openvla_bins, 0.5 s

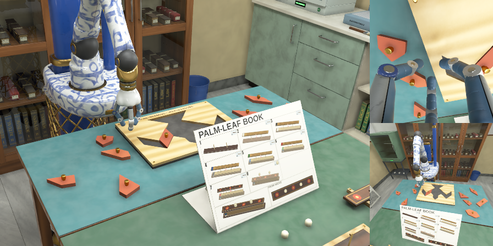R -207 3 1522, -3 87 50, 97 15 -20, 32, tips 0 -24 146, 21 12 147, -21 12 146. Base. Camera 849, 4 -87 -50

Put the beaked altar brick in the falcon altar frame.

61 133 127 126 141 135 59 128 128 128 128 128 128 128 128 128 128 128 128
